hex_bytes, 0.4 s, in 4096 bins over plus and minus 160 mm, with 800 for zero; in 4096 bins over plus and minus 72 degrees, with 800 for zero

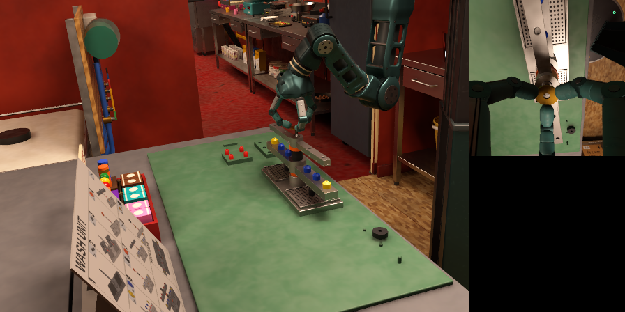R 129 421 1229, -1 100 0, 94 1 -35, 24, tips 0 -21 136, 18 10 136, -17 10 136. Base. Camera 1487, -3 37 93, 100 9 0

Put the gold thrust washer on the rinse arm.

7FD80384B800800800F05800800800800800800800800800800800800
